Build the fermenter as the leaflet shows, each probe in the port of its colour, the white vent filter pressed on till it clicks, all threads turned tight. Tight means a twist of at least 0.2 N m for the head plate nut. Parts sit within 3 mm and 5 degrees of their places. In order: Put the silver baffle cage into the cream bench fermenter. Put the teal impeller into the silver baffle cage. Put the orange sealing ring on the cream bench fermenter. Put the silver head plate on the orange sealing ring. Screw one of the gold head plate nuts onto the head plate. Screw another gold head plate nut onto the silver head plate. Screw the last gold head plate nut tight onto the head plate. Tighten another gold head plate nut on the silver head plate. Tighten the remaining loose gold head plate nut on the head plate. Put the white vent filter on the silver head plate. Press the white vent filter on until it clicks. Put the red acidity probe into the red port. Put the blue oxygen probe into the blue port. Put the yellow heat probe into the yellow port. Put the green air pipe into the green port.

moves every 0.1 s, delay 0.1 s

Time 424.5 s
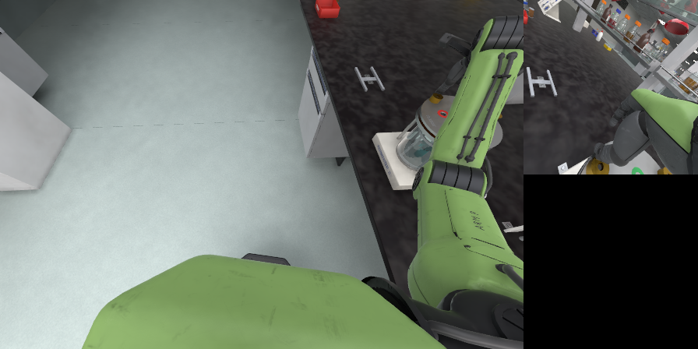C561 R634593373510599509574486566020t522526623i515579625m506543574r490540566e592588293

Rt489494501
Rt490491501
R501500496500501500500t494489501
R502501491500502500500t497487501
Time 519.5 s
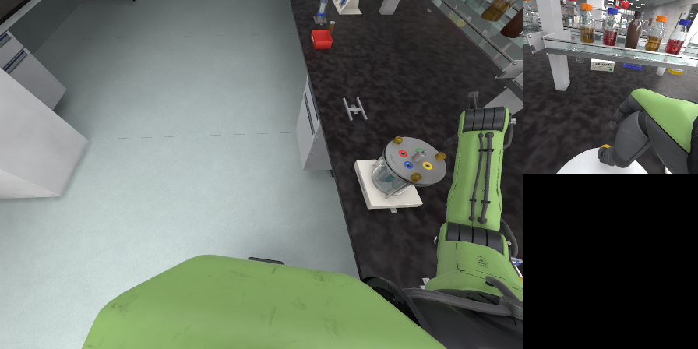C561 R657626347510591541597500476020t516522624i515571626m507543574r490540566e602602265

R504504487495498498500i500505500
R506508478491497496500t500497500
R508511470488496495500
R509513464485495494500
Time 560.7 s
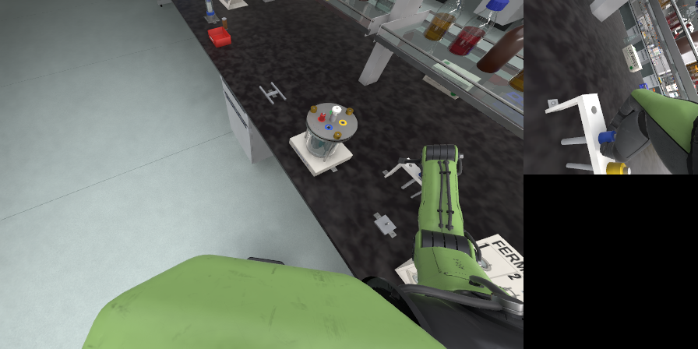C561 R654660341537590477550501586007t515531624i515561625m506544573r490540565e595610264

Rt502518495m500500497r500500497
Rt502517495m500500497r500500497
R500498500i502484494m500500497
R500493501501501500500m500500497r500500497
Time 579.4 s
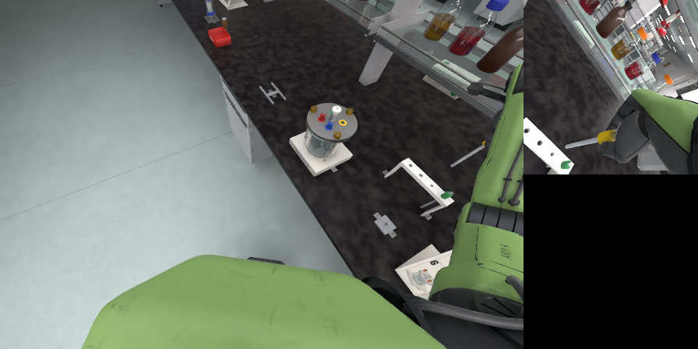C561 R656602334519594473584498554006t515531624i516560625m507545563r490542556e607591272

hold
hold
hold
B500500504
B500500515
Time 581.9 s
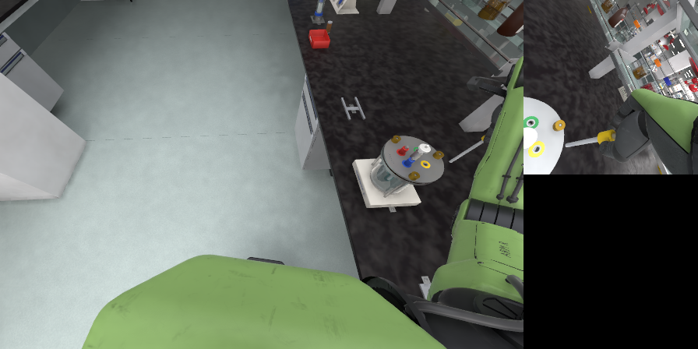C561 R652600336520594474582498557006t517531624i516560625m507545563r490543556e606592274

R477500510500492500500
R482499508500493500500
R489500505
hold
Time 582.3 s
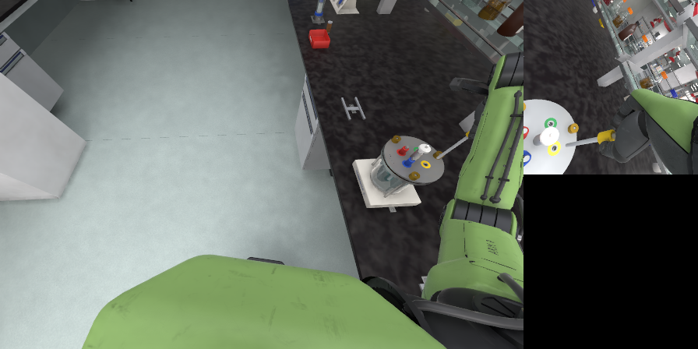C561 R644600340523594476575498566006t517531624i516560625m507545563r490543556e603595275

hold
hold
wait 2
R499499500
hold
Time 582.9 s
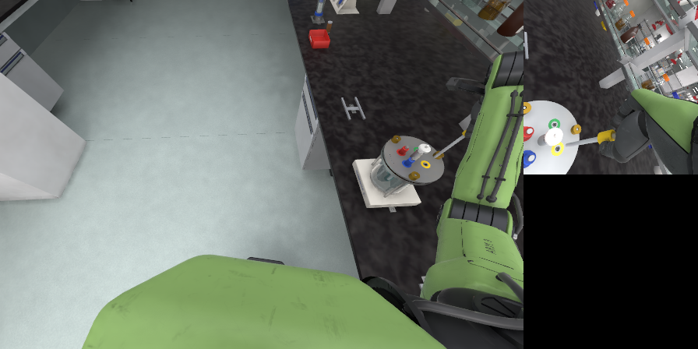C561 R643600341523594477575498567006t517531624i516560625m507545563r490543556e602595275

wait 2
R500509500
R500517500499500500500
R500521500
R500519500499500501500
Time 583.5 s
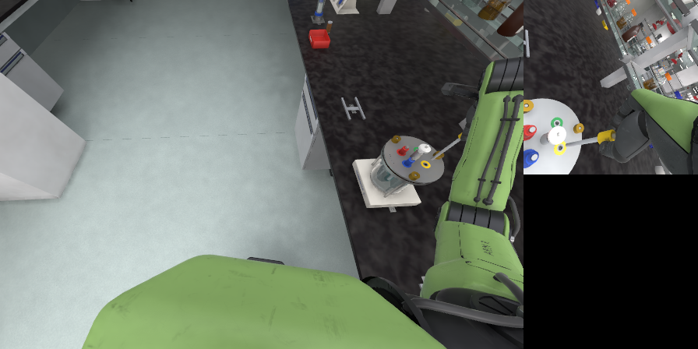C561 R643605341523594476575499567006t517531624i516560625m507545563r490543556e602596274

R500517500
R499514500
R499512500
R500512500
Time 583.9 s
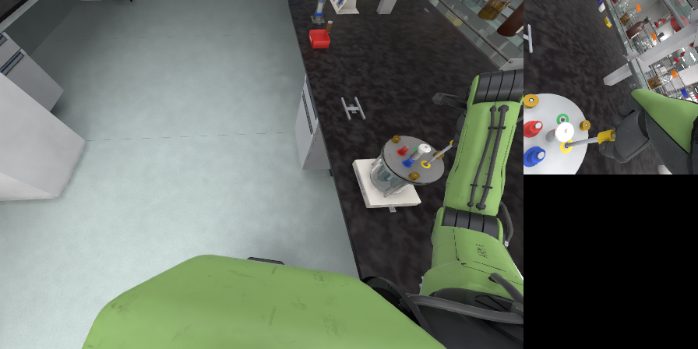C561 R643611341522594475575500566006t517531624i516560625m507545563r490543556e601599273

R500508500
hold
hold
hold
R500512500500499500500
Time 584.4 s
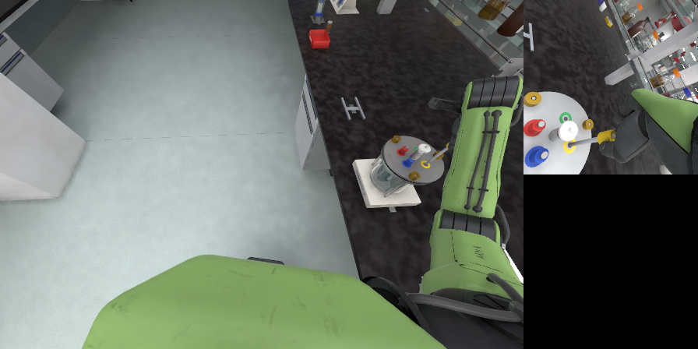C561 R643614341522594475575500567006t517531624i516560625m507545563r490543556e600600272

R500525500t501516495
R499539499500497500500
R500543500500496500500
R499541499500496500500
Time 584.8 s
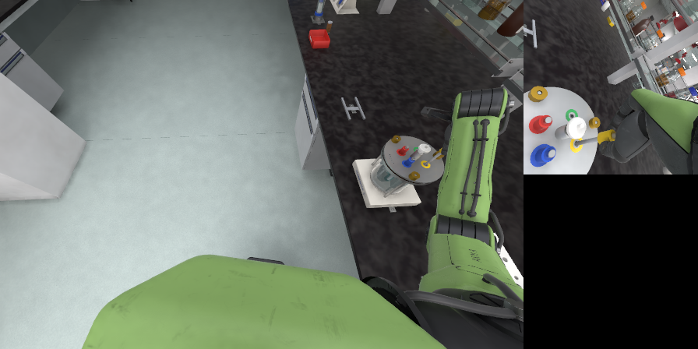C561 R643623341523594476573500568006t516531624i516560625m507545563r490543556e599604269

R499532500501497500500
R499524500501497500500
R499517500
R499508500500499500500
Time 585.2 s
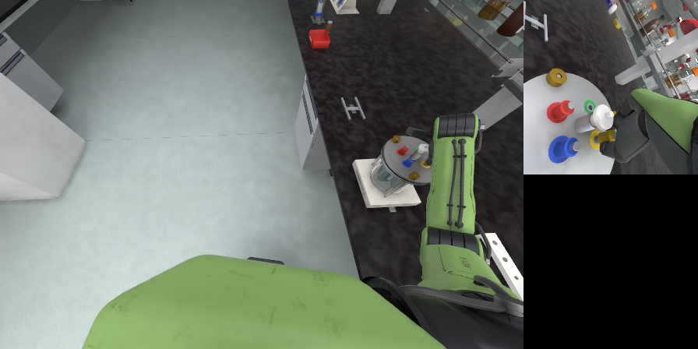C561 R643637340524594477570500571006t516531624i516560625m507545563r490543556e597608264

R500503500
hold
hold
Rt501512496i501488496
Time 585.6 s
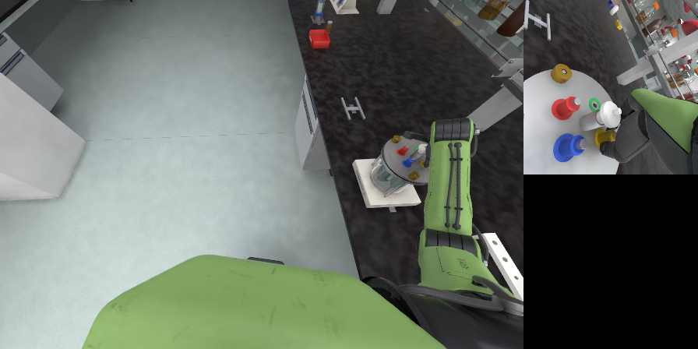C561 R643639340524594477569500572006t516531624i516560625m507545563r490543556e597609264

Rt500504499i500496499
Rt500499500i500501500
Rt500498500i500502500
Rt500497500i500503500
Rt500496500i500504500
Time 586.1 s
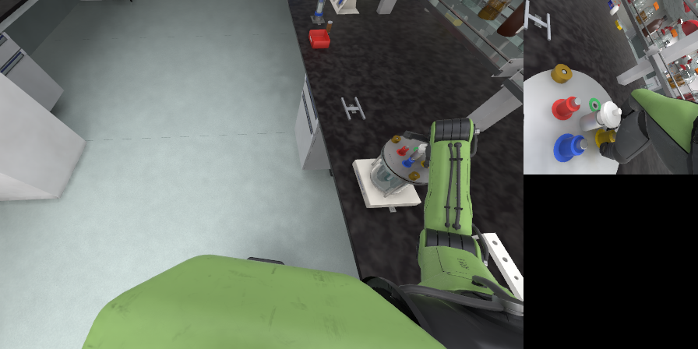C561 R643639340524594477569500572009t516529624i516562626m507545563r490543556e596609264

Rt500495500i500506500m500501503r500498504
Rt500497500m500499504r500499505
Rm500500506r500499505
Rm499500506r500499506
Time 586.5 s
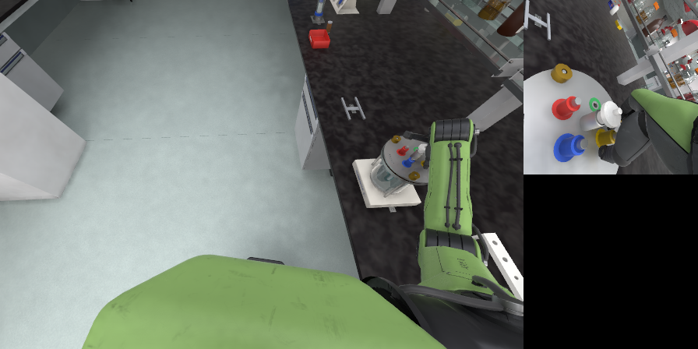C561 R643639340524594477569500572017t516525624i516568625m507545565r490542559e596609264

R500498500i499501500m499500506r500499505
R500491500500501500500m500499504r500499504
R500481501500502500500m500499503
R500473501500503500500m500500502
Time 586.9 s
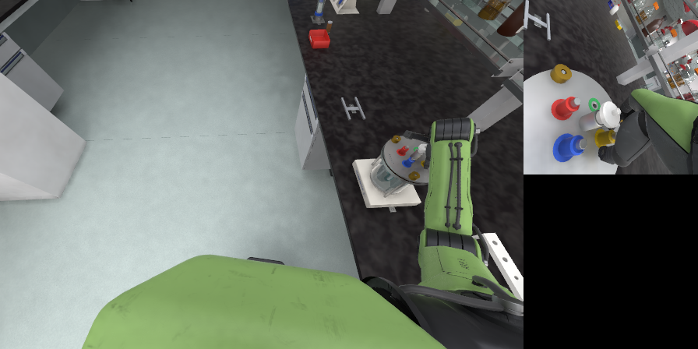C561 R643638340524594477570500572017t516524624i515570626m506544572r490541565e597609264

R500470500500503500500t499500500r500500501
R499471500500503500500
R499475500
R500485500
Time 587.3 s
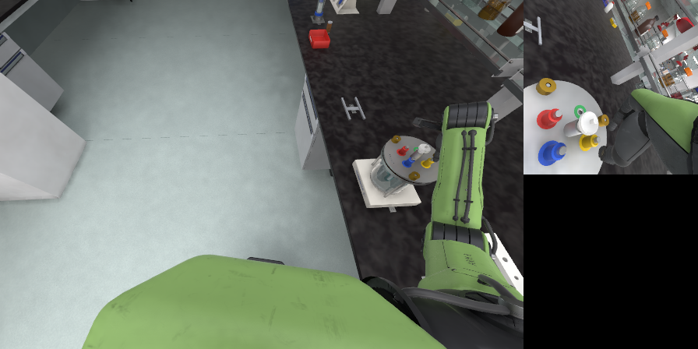C561 R643627341523594476573499569017t515524624i515570626m506544574r490540566e598605267

R500494499
hold
hold
hold
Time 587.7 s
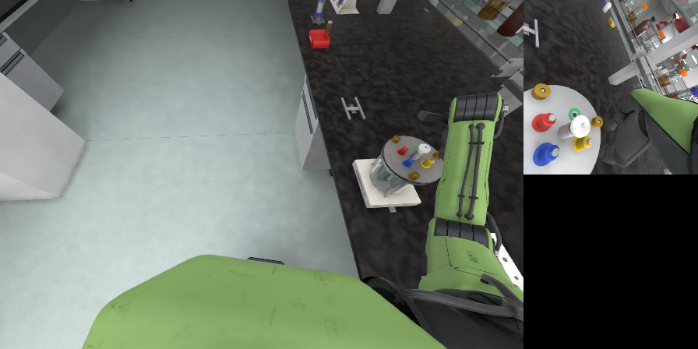C561 R643623341523594476573500568017t515524624i515570626m506544574r490540566e599604268

R500500500
B500500496
B500500484
B500500466
R501500498500501500500 B500500448
R502500498 B500500436
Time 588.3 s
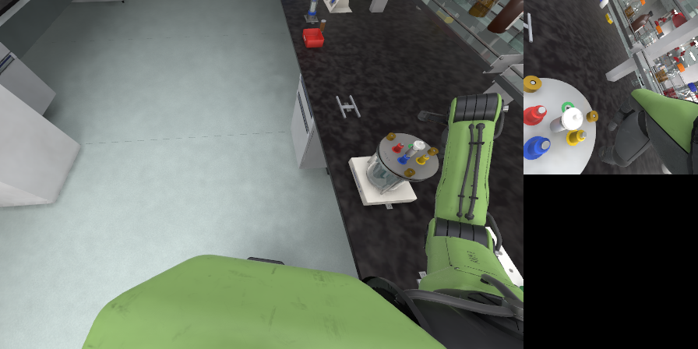C561 R643623340523594476573500568017t515524624i515570626m506544574r490540566e599604268

R502500498 B500500431
B500500432
B500500438
B500500449
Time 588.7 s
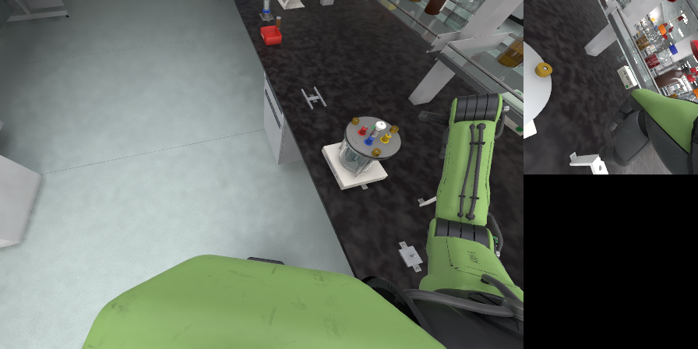C561 R643623340523594476574500568017t515524624i515570626m506544574r490540566e599604268

B500500465
R499500501 B500500483
R498499502
hold
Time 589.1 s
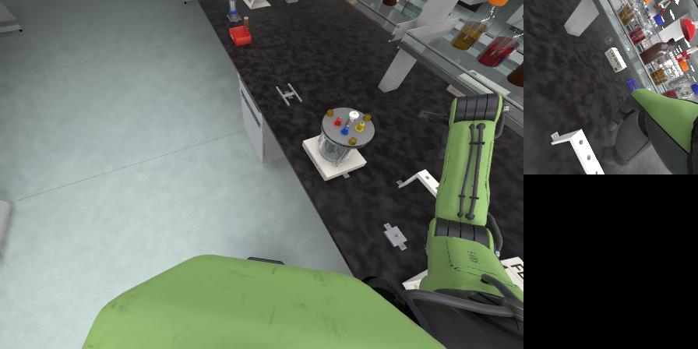C561 R643623340523594476574500568017t515524624i515570626m506544574r490540566e599604269

hold
hold
R500500499500500500500
hold
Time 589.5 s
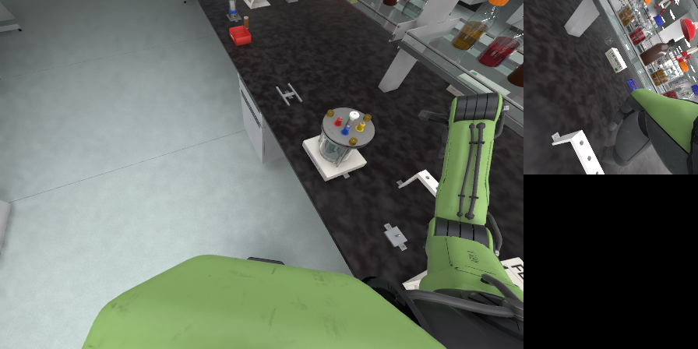C561 R643623340523594476574500568017t515524624i515570626m506544574r490540566e599604268

hold
R505503495499503500500t500497500i500502500
R512507488499506500500
R521512480498509499500i500502500
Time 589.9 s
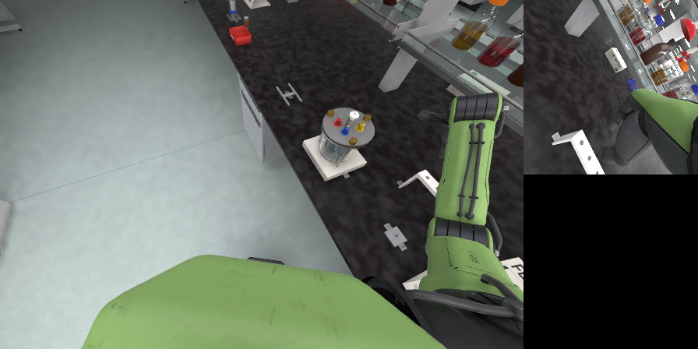C561 R643623340522594475574500567018t515524624i515570626m506544574r490540566e599604268

R527516474498512499500
R532519468497515499500
R535521463497517499500
R535522460496517498500
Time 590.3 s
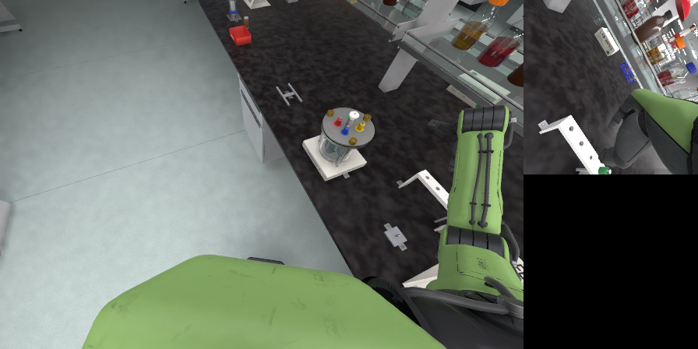C561 R653629330519593469584501554021t515522624i515572626m506544574r490540566e603602263

R534521459496517498500
R531519461497515498500
R527516464497513498500
R520512471498510498500
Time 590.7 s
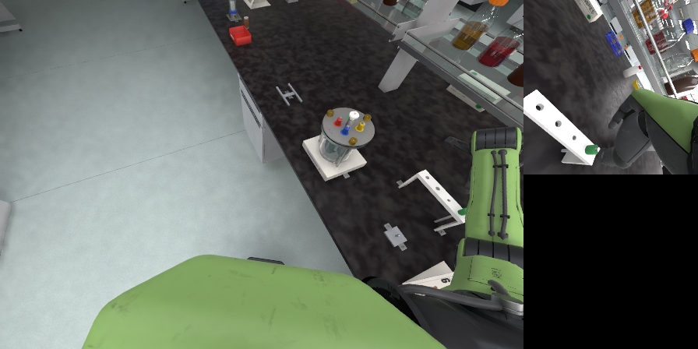C561 R667638314512591461595501533021t515522624i515572626m506544574r490540566e608600257

R514508479499507498500
R507504489499504499500
hold
hold
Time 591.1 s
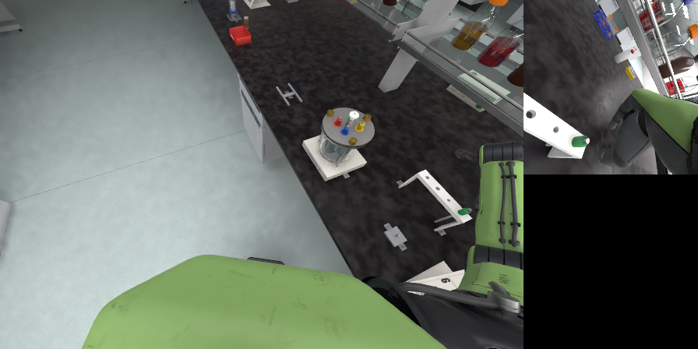C561 R674642304510590457598500522021t515522624i515572626m506544574r490540566e610599254

R499500500
R499501500
R499508500500498500500
R499517500500496500500
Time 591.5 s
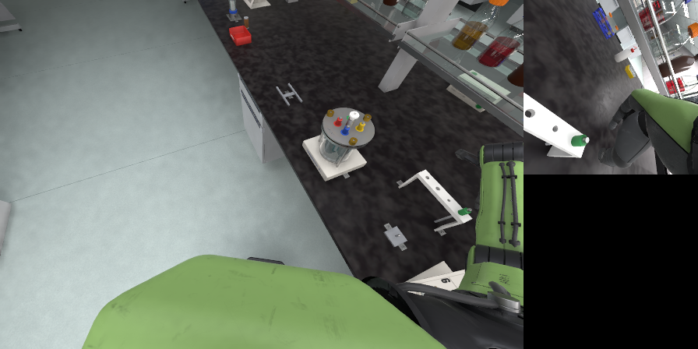C561 R674642304509590457598500522021t515522624i515572626m506544574r490540566e610599254

R498525499500493500500
R499527499500492500500
R499526500500492500500
R499523500501492500500
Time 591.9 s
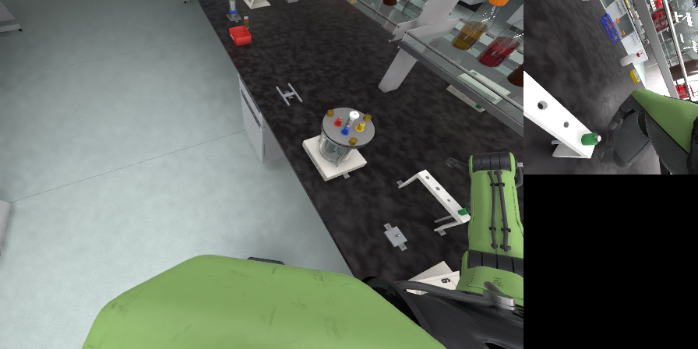C561 R673651304513590458596500530021t515522624i515572626m506544574r490540566e608602252

R499518500501493500500
R499514500500495500500
R499508500500497500500
hold
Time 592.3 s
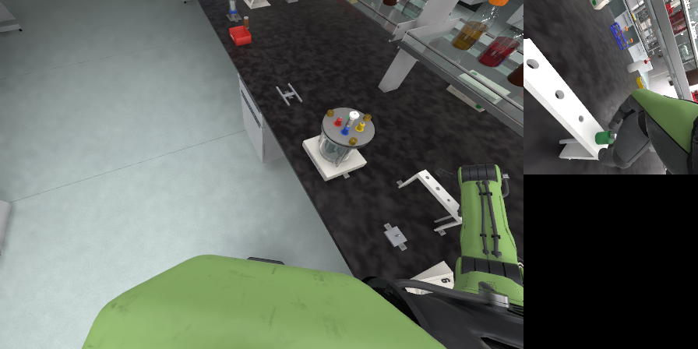C561 R673658304517590459592500538021t515522624i515572626m506544574r490540566e607604250

hold
hold
Rt500505500i500494500
hold
Ri500494500
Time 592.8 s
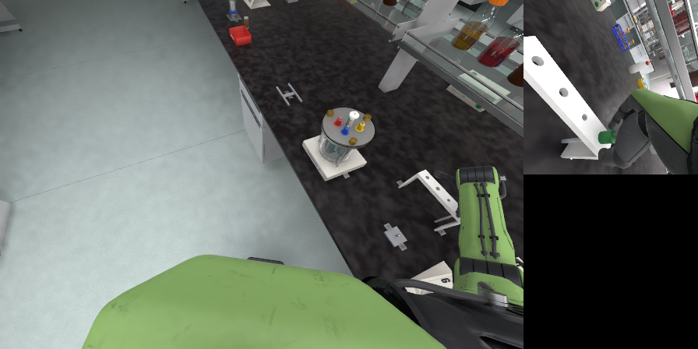C561 R673659304517590460592500539020t515522624i515571626m506544574r490540566e606605249

Rt500504500i500494500
Rt500504500i500494500
Ri500494500
Rt501504500i501493500
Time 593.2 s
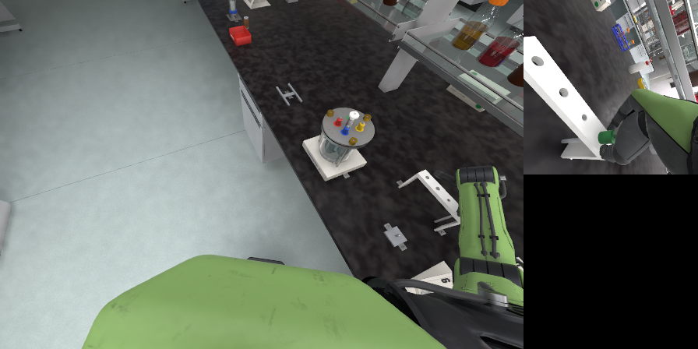C561 R673659304517590460592500539011t515528624i515563626m506544574r490540566e606605249

Rt500504500i500498499
Rt501502500i501495499
Rt501508498i502489496m500500498r500500498
Rt501514495i503483494m500500497r500500497
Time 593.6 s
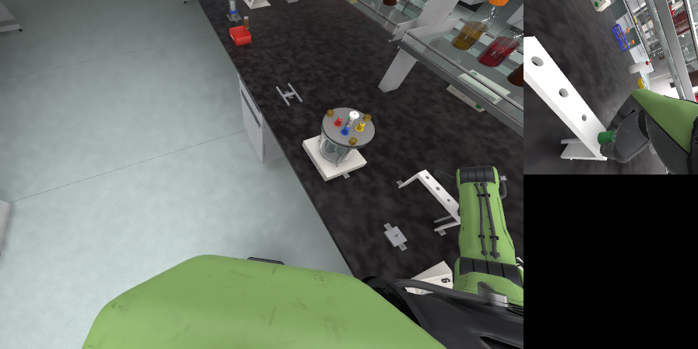C561 R673659304517590460592500539008t515530625i515561626m506544574r490540566e606605249

Rt501517494i503481493m500500497
Ri503481493m500500497r500500497
Rm500500497r500500497
R500496501500501500500m500500497
